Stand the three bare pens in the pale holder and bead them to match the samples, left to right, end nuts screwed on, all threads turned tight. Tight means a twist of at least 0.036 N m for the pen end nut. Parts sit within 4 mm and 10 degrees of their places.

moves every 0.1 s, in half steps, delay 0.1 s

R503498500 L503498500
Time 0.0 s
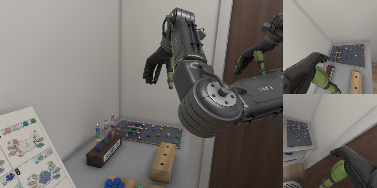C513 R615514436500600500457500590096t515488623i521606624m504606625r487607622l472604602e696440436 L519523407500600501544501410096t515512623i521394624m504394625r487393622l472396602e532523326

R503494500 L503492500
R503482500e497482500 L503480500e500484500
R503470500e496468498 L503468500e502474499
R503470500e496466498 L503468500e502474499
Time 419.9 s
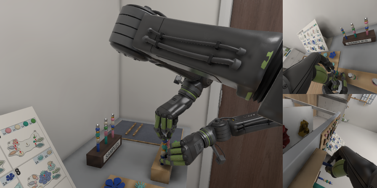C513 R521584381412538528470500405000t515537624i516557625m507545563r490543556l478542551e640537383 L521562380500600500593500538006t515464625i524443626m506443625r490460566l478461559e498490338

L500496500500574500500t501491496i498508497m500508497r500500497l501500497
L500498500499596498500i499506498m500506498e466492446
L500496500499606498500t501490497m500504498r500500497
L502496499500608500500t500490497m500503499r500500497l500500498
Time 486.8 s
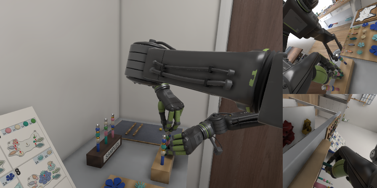C513 R526584396411537527471500404000t517535624i517556626m507545563r490543556l478542551e641537383 L524562396501600500444501583004t515463624i523448625m506442626r490457556l478458551e504504347

L502498499501472502500t500507500i500489500m500493499r500501502l500501501
L502498496501456502500t500507500i501488500m500493499r500503503l500501504
L502498496500430500500t500504501i500492501m500497500r501503505l500501503e462500458
L502498496500406500500t500501500r500501506l501501505
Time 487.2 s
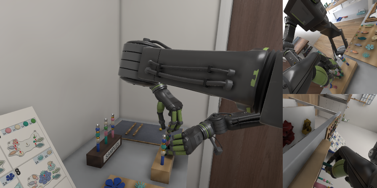C513 R526584395411537527471500404000t517535624i517556626m507545563r490543556l478542551e641537383 L524562396500600500424500565020t514470624i524437625m506434625r490459558l478459553e500504344

L502496496501394502500m500502500r500500505l501500503e442494423
L502496496503392500500t501500500i500501500r500501503l500500503
L502498496503392500500r500500502l500500502
L504498495500394500500r500500502e462490417
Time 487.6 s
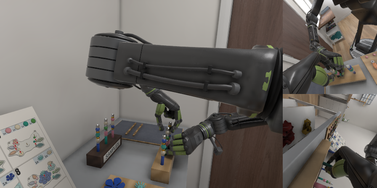C513 R526584395411537527471500404000t517535624i517556626m507545563r490543556l478542551e641537383 L524562395499600500400499491020t515470624i523435626m506436625r490460564l478460557e488503328

L505496496502404499500e475476432
L503496498503416500500l501500501
L503498498501422502500e492472461
L503498498501428502500
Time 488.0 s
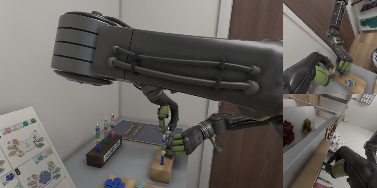C513 R526584395411537527471500404000t517535624i517556626m507545563r490543556l478542551e641537383 L524563395500600500429500429020t515471624i523436626m506436625r490460566l479460559e482499312

L503496498500434500500l500501501
L505498496500438500500e498504494
L506498498500434500500e495522496
L504498499501430502500e497528507
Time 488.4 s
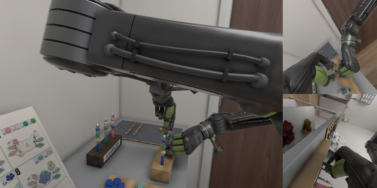C513 R526584395411537527471500404000t517535624i517556626m507545563r490543556l478542551e641537383 L524563395500600499471499404020t515471624i523436626m506436625r490460566l479461560e481495308

L503496500501426502500e502528523
L504494502501416502500
L504496502501408502500
L506498501501400502500e534486581
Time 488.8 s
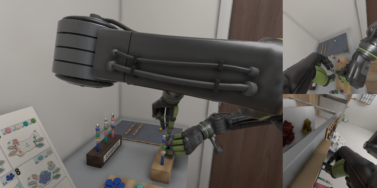C513 R526584395411537527471500404000t517535624i517556626m507545563r490543556l478542551e640537383 L524562395501600499530499405020t515471624i523436626m506436625r490460566l479461560e482500313

L503496500501394502500
L503496500500392503500
L503498500498394501500e556498588
L504500499498394501500e560488580
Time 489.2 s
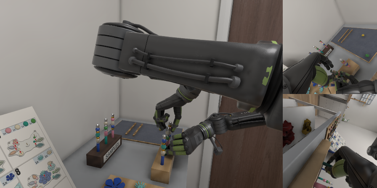C513 R526584395411537527471500404000t516535624i517556626m507545563r490543556l478542551e641537383 L525562395501600501589500454020t515471624i523436626m506436625r490460566l479461560e490498331

L503498498498392501500e566470571
L502498499498392501500e569458561
L502496499498394501500e568462552
L503494500498410501500e551478537
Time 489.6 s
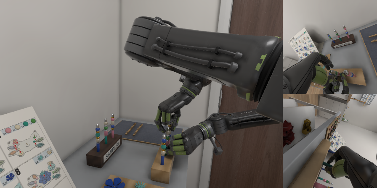C513 R526584395411537527471500404000t516535624i517556626m507545563r490543556l478542551e641537383 L525563396501600501595499532020t515471624i523436626m506436625r490460566l479461560e504493345

L502494499498436501500
L502496499500464500500
hold
hold
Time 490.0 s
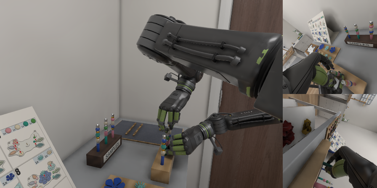C513 R526584395411537527471500404000t516535624i517556626m507545563r490543556l478542551e640537383 L525562396500600500573500568020t515471624i523436626m506436625r490460566l479461560e511491350

Lt500497500i500503500m500502500
L506498498t500495500i500506500m500504500
Lt500495500m500504500
Lt500495500i500506500m500505500
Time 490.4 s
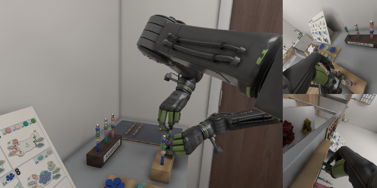C513 R526584395411537527471500404000t516535624i517556626m507545563r490543556l478542551e641537383 L525562396501600500573499568014t515468625i524440626m506438625r490460566l479461560e511491351

Lt500495500i500506500m500505500
Lt500495500i500506500m500505500
Lt500500499i500506500m500505500
L502498499500504500500t500495498i500502499m500501499
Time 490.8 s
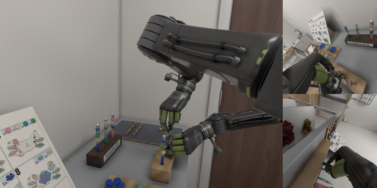C513 R526584395411537527471500404000t516535624i517556626m507545563r490543556l478542551e640537383 L525562396501600500574499568005t515464625i524446626m506443626r490460566l479461560e511491351

L502498499500522500500t501490497i499503498m500503498r500500498l500500498
L502498499500548500500t501486496i498504497m500504497r500500497l501500497
L502498496500576500500t501489497i499501498m500504498e482478478
L502496496500596500500t500491497r500500497l501499497
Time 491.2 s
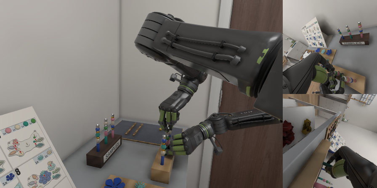C513 R526584395411537527471500404000t516535624i517556626m507545563r490543556l478542551e641537383 L525563396501600500588499547003t516463624i523448626m506443625r490460564l479461557e510490349

L500496497500604500500t500492497r500500497
L500498497500606500500t500491497i499504498l501500498e452482444
L501498494500608500500t500490497i499505498r500500497l500500498
L504498495500608500500m500505497l500500498e433518420
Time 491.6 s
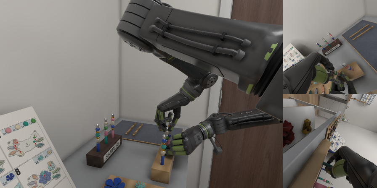C513 R525584395411537527471500404000t516535624i517556626m507545563r490543556l478542551e640537383 L525563396501600500595499469003t516462624i523446625m506443625r490460561l479460555e501485340

L502498496500608500500r500499497l500500498
L500498497499606498500l500499498
L500498497499600498500m499505498
L500498497500594497500e466520426
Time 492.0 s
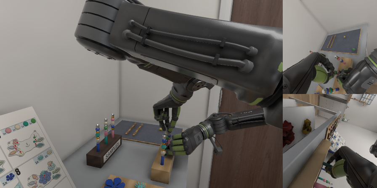C513 R525584395411537527471500404000t516535624i517556626m507545563r490543556l478542551e640537383 L525562395500600499543499410003t516462624i524446625m507443624r490459558l479460552e487489322

L500498497500584497500r499499499l500499499
L499498498500572497500
L500498500499564498500
L500498500499562498500r500498499
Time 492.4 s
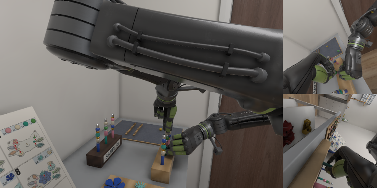C513 R526584395411537527471500404000t516535624i517556626m507545563r490543556l478542551e641537383 L525562395500600499483499401002t516462624i524446625m506443624r490459557l478459551e482493309

L500500500500562497500e493532497
L500500500502564499500
L500498500500566500500
L503498500499572498500
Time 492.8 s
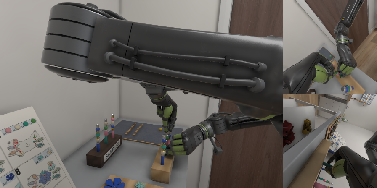C513 R525584395411537527471500404000t516535624i517556626m507545563r490543556l478542551e640537383 L524562395500600500440500420002t516462624i524446625m506443624r490457556l478458551e481497309

L504498499500580497500
L504498499502588499500
L503498500500596500500e531510577
L503498500500604500500
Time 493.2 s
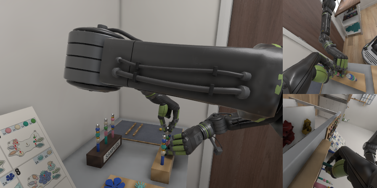C513 R526584395411537527471500404000t516535624i517556626m507545563r490543556l478542551e641537383 L524562395500600500405500469002t516462624i524446625m506443625r490457556l478458551e483502317

L503498500500610500500t498491497
L503498500500610500500e562510596
L503496500498608501500
L503496500498598501500e566498574
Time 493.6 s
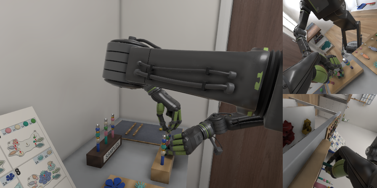C513 R526584396411537527471500404000t516535624i517556626m507545563r490543556l478542551e641537383 L524563396501600501412501548002t515461624i524446625m506443625r490457556l478458551e494504336

L504496499500576503500
L502496499500548503500
L500496497500522503500
hold
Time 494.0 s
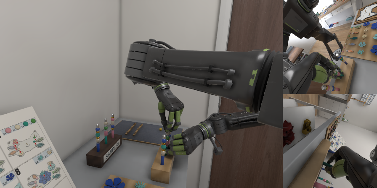C513 R526584395411537527471500404000t516535624i517556626m507545563r490543556l478542551e641537383 L524563396502600500445501584002t515462624i524446625m506443625r490457556l478458551e503504347

hold
hold
Lt499495498i499503499m500503498
L503496498501496502500t500499500i500501500m500501500
L503496498500492500500t500502500i500498500m500498500
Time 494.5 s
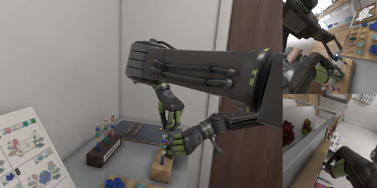C513 R526584395411537527471500404000t516535624i517556626m507545563r490543556l478542551e641537383 L524563396501600500446501584002t515462624i524446625m506443625r490457556l478458551e504504347

L503496498500486500500t500504500i500496500m500496500
L503498498500472500500t500507500i500490500m500493500r500501501l500501501
L502498496500456500500t500507500i500490500m500492500r500501502l501502503
L499498496501430502500i500494500m501497500r500502506l501502505e462498461
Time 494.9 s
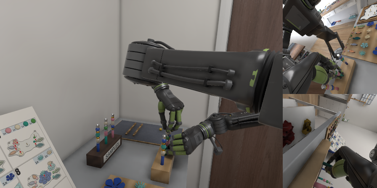C513 R526584395411537527471500404000t516535624i517556626m507545563r490543556l478542551e641537383 L524562396501600500436500576011t515466624i524441625m506438625r490457556l478459551e502504346

L499498496501406502500r500501504
L502498496501394502500r500501507e442496423
L504498495500392500500r500501505l500500502
L504496495502392499500r500501503e452490414
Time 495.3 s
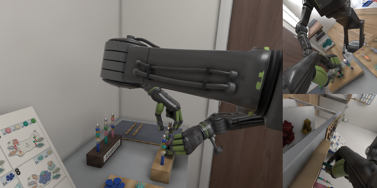C513 R526584395411537527471500404000t516535624i517556626m507545563r490543556l478542551e641537383 L524563396499600500402499522020t515471624i524435625m506435625r490459562l479461556e491504333

L502498496503394500500r500500502l500500502
L505498496501404502500r500500501e474480430
L505496496501414502500l500500502
L503498498501422502500e492472461
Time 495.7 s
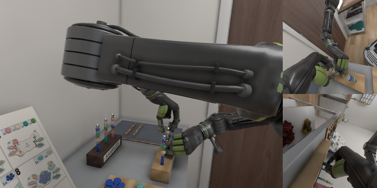C513 R526584395411537527471500404000t516535624i517556626m507545563r490543556l478542551e641537383 L524563395500600499415499447020t515471624i524435625m507435625r490460566l478461558e482500315

L503498498502430499500
L503496498502436499500
L505498496500436500500e499494491
L506498498501434502500e497514500
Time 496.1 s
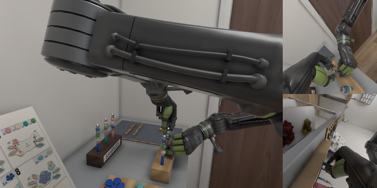C513 R526584395411537527471500404000t516535624i517556626m507545563r490543556l478542551e641537383 L524563395501600500454500411020t515471624i524435625m507435625r490460566l478461559e481495308

L504498499501432502500e497526507
L503496500501428502500e502532523
L504496502500418500500
L504496502501406502500
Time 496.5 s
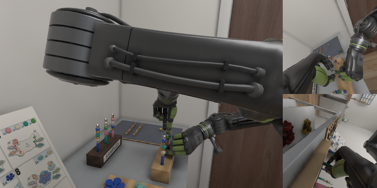C513 R526584395411537527471500404000t516535624i517556626m507545563r490543556l478542551e641537383 L524563394500600500496500400020t515471624i524435625m507435625r490460566l478461559e481500310

L506498501501398502500
L504496502501394502500
L503498500498392501500e555490596
L504498499498392501500
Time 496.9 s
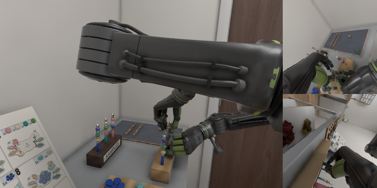C513 R526584395411537527471500404000t516535624i517556626m507545563r490543556l478542551e640537383 L525562395501600501571500429020t515471624i524435625m507435625r490460566l478461559e487500326

L504496499498392501500e564484582
L503498498497392502500e571462574
L502496499497392502500e569456561
L502496499498394501500e564466550
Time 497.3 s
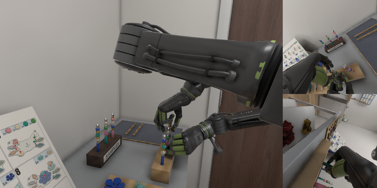C513 R526584395411537527471500404000t516535624i517556626m507545563r490543556l478542551e641537383 L525563395501600500600499502020t515471624i524435625m507435625r490460566l478461559e501495343

L502496499500410500500e547482535
L502494499501436502500e531492522
L502496499498466501500
L502496499500488500500
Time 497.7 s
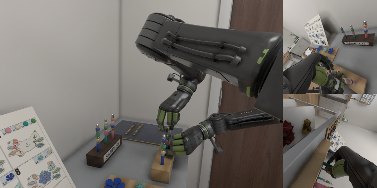C513 R526584395411537527471500404000t516535624i517556626m507545563r490543556l478542551e640537383 L525563396500600500577500564020t515471624i524435625m507435625r490460566l478461559e511490350

hold
hold
hold
Rt502520493i503479490
Rt503522491i504476488
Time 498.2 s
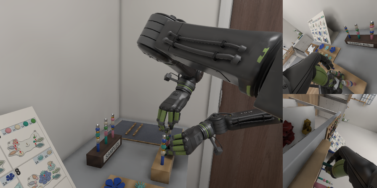C513 R526584395411537527471500404000t516536624i517555625m507545563r490543556l478542551e640537383 L525562396500600500574499568020t515471624i524435625m507435625r490460566l478461559e511490351

Rt503523491
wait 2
L503498500t500496500i500505500m500504500
L504498502
Lt500496500i500505500m500504500
Lt500496500i500505500m500505500
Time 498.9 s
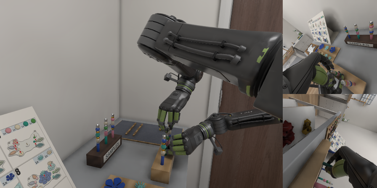C513 R526584395411537527471500404000t516536624i516555625m507545563r490543556l478542551e640537383 L525562396500600500574499568015t515468624i524439625m507438625r490460566l478461559e511490351

Lt500496500i500505500
Lt500496500i500505500m500505500
Lt500501500i500506500m499500500
Lt500499500i500503500m500501500
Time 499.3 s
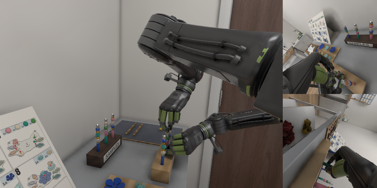C513 R526584395411537527471500404000t516536624i516555625m507545563r490543556l478542551e640537383 L525562396500600500574500568007t515465625i524444626m507442626r490460566l478461559e511490351

Lt500492497i499502498m500504498r500500499l501500499
Lt501485495i498504497m500507497r500500497l501500497
L503498498500502500500t501487496i499503498
L503498498500522500500t500491497i499502499m499506497r500500497
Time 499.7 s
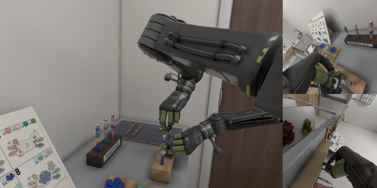C513 R526584395411537527471500404000t516536624i516555625m507545563r490543556l478542551e640537383 L525562396500600500574499568003t516463624i523448624m507442626r490460565l479461558e511490351

L503496498500546500500t500491497i499503499m499507497r500500497l501499498
L500496497500562500500t499491497l501499498e488480484
L500496497500570500500t499490497m500507497r500500497l500499498
L502496496500572500500t499488496i500504499m500508497r500500497l500500498
